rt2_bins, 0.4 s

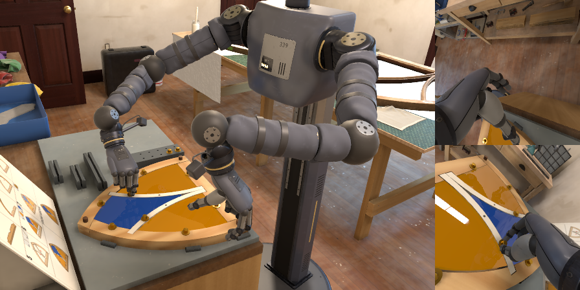R 572 -118 67, 1 3 -100, 12 99 3, 1, tips 15 35 124, 16 57 125, 7 45 63, -10 43 56, -22 41 51. L 585 290 200, 18 -29 -94, 49 -80 34, 84, tips 3 26 115, 21 -73 126, 2 -74 126, -10 -40 67, -22 -39 60. Base. Camera 1041 787 761, -59 -66 -47, -76 65 3

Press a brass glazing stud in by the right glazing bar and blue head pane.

0 128 128 114 128 128 128 255 129 125 129 127 132 129 128 128 129 128 127 129 128 128 129 128 128 128 128 128 128 33 128 128 128 128 128 128 128 128 128 128 128 128 128 128 128 128 128 128
